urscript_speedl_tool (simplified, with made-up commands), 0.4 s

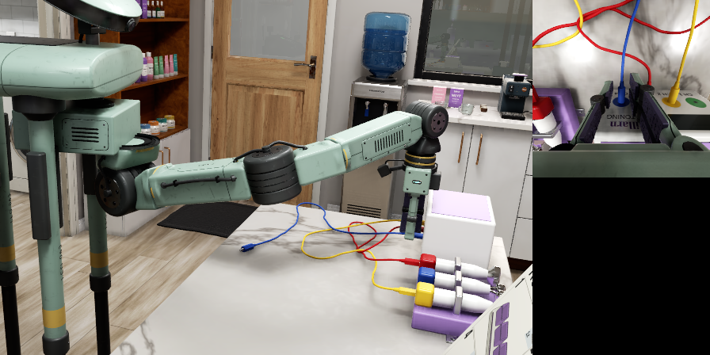R 343 452 1159, 0 100 1, 28 -1 96, 26. Base. Camera 1375, 2 29 96, 100 -5 0

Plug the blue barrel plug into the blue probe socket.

speedl(in_tool([0.103, -0.027, -0.072, 0.02, 0.00, 0.60]), a=5)
rq_move(191)
set_base([0.000, 0.000, 0.000])
